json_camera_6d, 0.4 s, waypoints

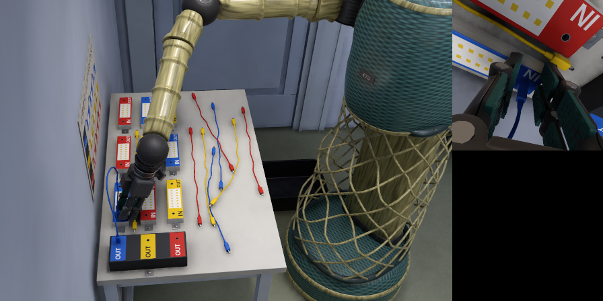R -288 173 1525, -39 76 52, 35 65 -68, 26. Camera 1219, 4 -73 -68
{"arm": {"position": [-0.288, 0.173, 1.525], "rotation": [0.850, 0.082, 0.521, 0.352, 0.647, -0.676], "gripper": 0.026}}

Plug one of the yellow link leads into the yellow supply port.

{"arm": {"position": [-0.255, 0.149, 1.513], "rotation": [0.902, 0.102, 0.419, 0.253, 0.661, -0.706], "gripper": 0.026}}
